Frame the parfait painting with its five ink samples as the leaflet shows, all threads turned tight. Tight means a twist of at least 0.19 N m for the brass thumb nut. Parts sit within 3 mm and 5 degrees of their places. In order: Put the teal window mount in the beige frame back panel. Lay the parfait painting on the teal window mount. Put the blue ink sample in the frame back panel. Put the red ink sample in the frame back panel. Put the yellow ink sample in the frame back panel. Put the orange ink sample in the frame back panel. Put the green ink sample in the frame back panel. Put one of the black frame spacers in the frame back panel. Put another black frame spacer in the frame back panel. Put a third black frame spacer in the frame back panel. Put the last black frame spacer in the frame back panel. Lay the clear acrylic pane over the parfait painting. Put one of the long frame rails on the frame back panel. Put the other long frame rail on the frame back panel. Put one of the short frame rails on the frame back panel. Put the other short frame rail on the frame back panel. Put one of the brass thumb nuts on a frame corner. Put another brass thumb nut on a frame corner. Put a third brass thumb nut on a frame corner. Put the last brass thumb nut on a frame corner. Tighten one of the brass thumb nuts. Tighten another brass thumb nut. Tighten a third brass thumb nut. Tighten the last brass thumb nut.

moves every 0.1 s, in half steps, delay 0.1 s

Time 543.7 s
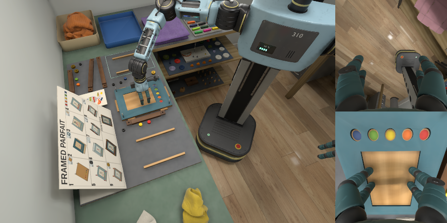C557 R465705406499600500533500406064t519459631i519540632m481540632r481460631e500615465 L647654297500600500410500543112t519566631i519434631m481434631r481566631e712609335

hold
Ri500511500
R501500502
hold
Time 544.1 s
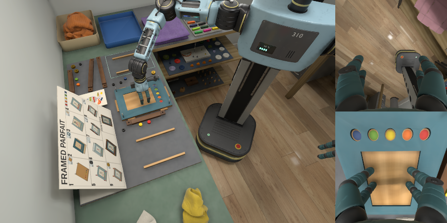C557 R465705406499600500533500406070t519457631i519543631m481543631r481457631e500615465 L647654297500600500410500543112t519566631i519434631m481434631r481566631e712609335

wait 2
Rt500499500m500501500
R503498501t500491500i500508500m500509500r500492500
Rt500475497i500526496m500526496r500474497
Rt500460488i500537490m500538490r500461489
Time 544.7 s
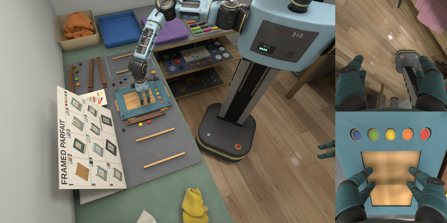C557 R465705406499600500533500406087t519447631i519551631m481551631r481449631e500615465 L647654297500600500410500543112t519566631i519434631m481434631r481566631e712609335

Rt500461484i500542482m500542482r500461485
Rt500461483i500543481r500459481
Rt500462482i500545480m500545480r500460480
Rt500457476i500553472m500553472r500454473
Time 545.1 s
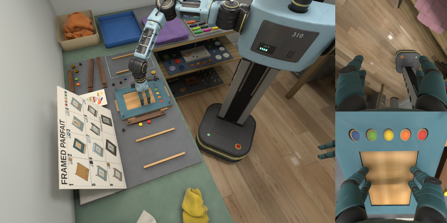C557 R465705405499600500533500406087t519444634i519548634m481548634r481444634e500615465 L647654297500600500410500543112t519566631i519434631m481434631r481566631e712609335

Rt500453470i500559464m500559464r500450465
Rt500449463i500564454m500565453r500445457
Rt500444453i500567446m500568445r500442448
Rt500443450i500570439m500570438r500439442
R500504504t500451467i500564454m500564454r500444455
R500492504t500457474i500558463m500558463r500450464
R499478503
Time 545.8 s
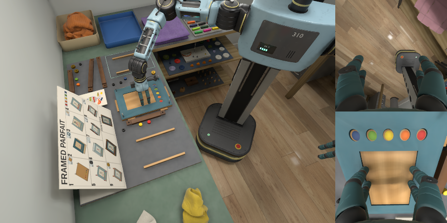C557 R465705405500600499533499406087t519444635i519548636m481548636r481444634e500615465 L647654297500600500410500543112t519566631i519434631m481434631r481566631e712609335

R495462493
R490454480
R480444463500500500500
R470436448t500458474
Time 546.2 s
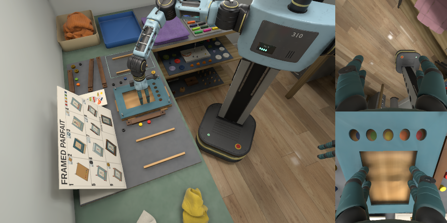C557 R465699404500600501533500406087t519444635i519547637m481547637r481444635e500614465 L647654297500600500410500543112t519566631i519434631m481434631r481566631e712609335

R464434439
R471450451t499488491i500524483m500498500r500507504
R484468472t500518512i500482513m500477518r500523519
Rt500522515i500473520m500474520r500526520
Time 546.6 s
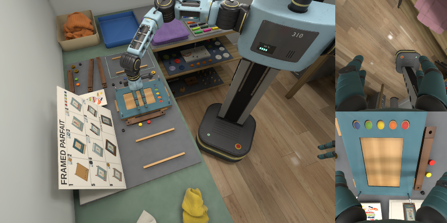C557 R460690396500600500533500406112t519407614i519599608m481598609r481401609e498613459 L646655296500600500410500543112t519566631i519434631m481434631r481566631e712609335

Rt500518511i500477515m500480512r500520512
R503496501i500486508m500488506r500512506
hold
Rr500503501
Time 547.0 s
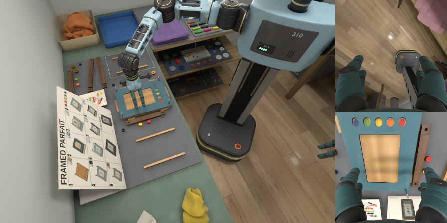C557 R459688394500600500533500406112t519429629i519572628m481572628r481428628e498613458 L647654297500600500410500543112t519566631i519434631m481434631r481566631e712609335

Ri500498501m500499501
hold
hold
B500498500
B500491500
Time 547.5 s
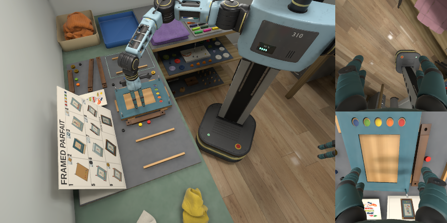C557 R459688394500600500533500406112t519430629i519570629m481570629r481430629e497613458 L647654297500600500410500543112t519566631i519434631m481434631r481566631e712609335

B499479500
B499466500
B498455500
B498447500
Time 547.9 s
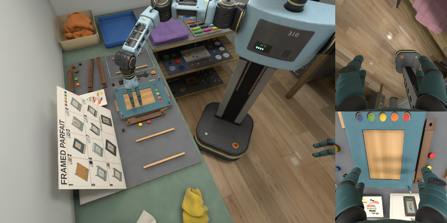C557 R451688398499600500533500406112t519430629i519570629m481570629r481430629e487613463 L639655301500600500410500543112t519566631i519434631m481434631r481566631e701609341

B498441500
B498437500
B498436500
B498439500
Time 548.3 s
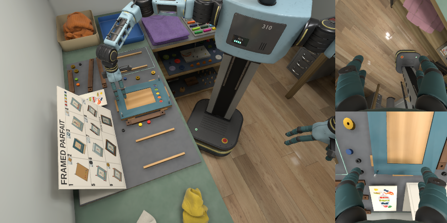C557 R429688410500600500533500406112t519430629i519570629m481570629r481430629e464613475 L616654313500600500410500543112t519566631i519434631m481434631r481566631e679609353

B498444500
B498452500
B499461500
B500473500
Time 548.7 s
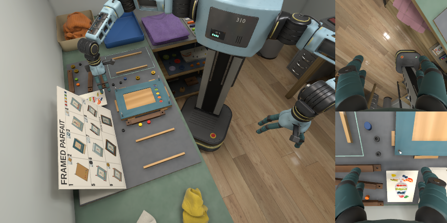C557 R409689421500600500533500406112t519430629i519570629m481570629r481430629e446613485 L596654323500600500410500543112t519566631i519434631m481434631r481566631e661609362

B500486500
hold
hold
hold
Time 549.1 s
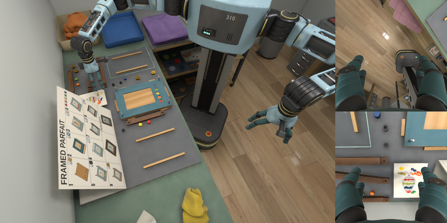C557 R404688422500600500533500406112t519430629i519570629m481570629r481430629e443613486 L592654325500600500410500543112t519566631i519434631m481434631r481566631e658609364

hold
hold
hold
hold
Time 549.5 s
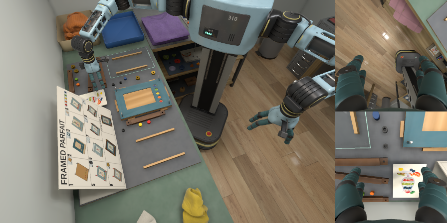C557 R405688423500600500533500406112t519430629i519570629m481570629r481430629e443613486 L592654325500600500410500543112t519566631i519434631m481434631r481566631e658609363

hold
R483484505
R459474506
R423476497
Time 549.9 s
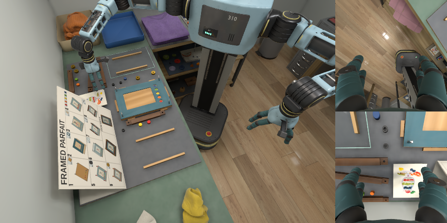C557 R403687423500600500533500406112t519430629i519570629m481570629r481430629e443613485 L592654325500600500410500543112t519566631i519434631m481434631r481566631e658609363

R406486478
R430498436
R473510399
R508538388501500502500
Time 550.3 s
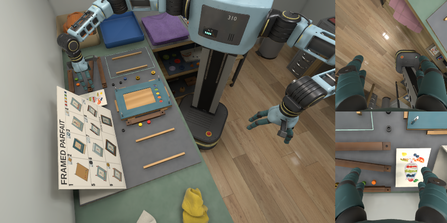C557 R390685417501600500533500406112t519430629i519570629m481570629r481430629e441613469 L592654325500600500410500543112t519566631i519434631m481434631r481566631e658609363

R519566405
R517580441
R509576470
R504550490
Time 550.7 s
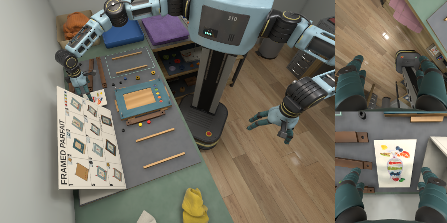C557 R392696402501600501533500406112t519430629i519570629m481570629r481430629e443619454 L592654325500600500410500543112t519566631i519434631m481434631r481566631e658609364

hold
hold
hold
hold
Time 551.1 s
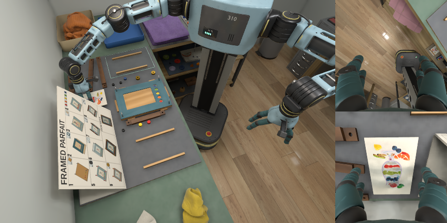C557 R392700401500600500533500406112t519430629i519570629m481570629r481430629e444621453 L592654325500600500410500543112t519566631i519434631m481434631r481566631e658609364

hold
hold
R505516502
R508530503
R508538503
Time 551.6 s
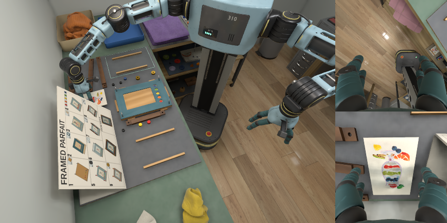C557 R393703401500600500533500406112t519430629i519570629m481570629r481430629e444622452 L592654325500600500410500543112t519566631i519434631m481434631r481566631e658609364

R505530502
R503520503
R503510501
hold
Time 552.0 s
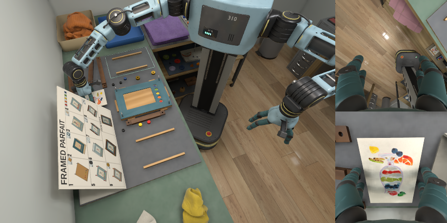C557 R393707401500600500533500406112t519430629i519570629m481570629r481430629e445625451 L592654325500600500410500543112t519566631i519434631m481434631r481566631e658609364

hold
hold
Rt500505502i500494502m500493502r500505502
Rr500510502
hold
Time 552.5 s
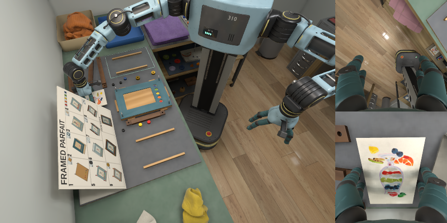C557 R393707401500600500533500406112t519433630i519566630m481566630r481434630e445625451 L592654325500600500410500543112t519566631i519434631m481434631r481566631e658609364

Rt500506501i500494501m500494501
Rt500504501i500495502m500495502r500505502
Rt500508503i500488504m500487504r500512505
Rt500513504i500479505m500479505r500522505
Rt500515504i500476505m500476505r500525505
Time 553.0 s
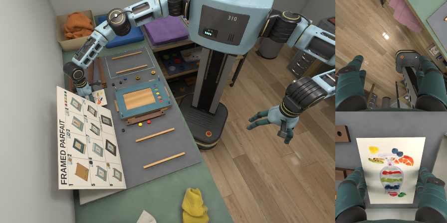C557 R393707401500600500533500406110t519437632i519563632m481563631r481437631e445625451 L592654325500600500410500543112t519566631i519434631m481434631r481566631e658609364

hold
hold
R503486501e498488501
R502468504e493478509
R502442506500496500500e490462524
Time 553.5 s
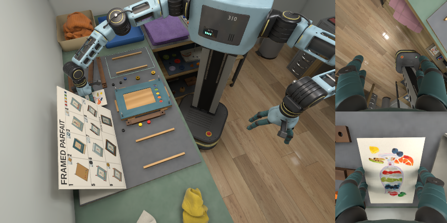C557 R393705401500600500533500406109t519438632i519563632m481563631r481438631e444623452 L592654325500600500410500543112t519566631i519434631m481434631r481566631e658609364

R504426514500488500500
R506420541500462500500
R515426567500434500500
R550448573499412498500
